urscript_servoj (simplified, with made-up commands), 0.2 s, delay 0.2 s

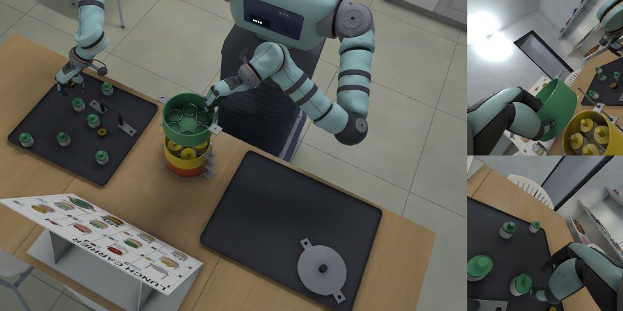R joints 96 96 -97 107 -142 72 -109, 554 -463 78, 0 1 -100, 73 -68 0, 17, tips 13 19 105, 13 60 106, 6 37 62. L joints 78 37 -43 128 60 -100 88, 514 -29 222, 38 -27 -88, -76 45 -47, 0, tips 14 -37 102, 18 -46 104, 4 -47 104. Torso joints 135. Base. Camera 1118 222 1125, -48 -13 -87, -40 91 8
right: servoj([1.6826, 1.6774, -1.6882, 1.8669, -2.4771, 1.2479, -1.9096])
right: rq_move(201)
right: set_thumb([0.013, 0.019, 0.105])
right: set_index([0.013, 0.060, 0.106])
right: set_middle([0.006, 0.037, 0.062])
left: servoj([1.3629, 0.6544, -0.7480, 2.2334, 1.0431, -1.7396, 1.5300])
left: rq_move(255)
left: set_thumb([0.014, -0.037, 0.102])
left: set_index([0.018, -0.046, 0.104])
left: set_middle([0.004, -0.047, 0.104])
set_torso([0.135])
set_base([0.000, 0.000, 0.0000])

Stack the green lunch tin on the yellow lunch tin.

right: rq_move(200)
right: set_middle([0.006, 0.036, 0.061])
left: servoj([1.3407, 0.6759, -0.7400, 2.2166, 1.0598, -1.6303, 1.4084])
left: set_thumb([0.019, -0.060, 0.089])
left: set_index([0.016, -0.028, 0.094])
left: set_middle([0.004, -0.038, 0.098])
set_base([0.000, 0.000, 0.0003])
